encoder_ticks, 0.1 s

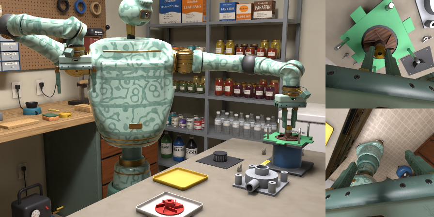R joints 145 54 -123 124 -93 101 -151, 362 -242 332, 0 0 -100, 0 -100 0, 110. L joints 82 77 -79 77 -126 106 -40, 438 566 175, 0 -1 -100, -11 -99 1, 24. Torso joints 374. Base. Camera 1692 -227 493, -96 22 -18, 22 98 0
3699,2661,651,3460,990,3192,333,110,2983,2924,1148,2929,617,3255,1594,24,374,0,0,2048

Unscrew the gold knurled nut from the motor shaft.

3700,2661,651,3460,990,3193,332,110,2981,2924,1150,2930,614,3260,1928,15,374,0,0,2048
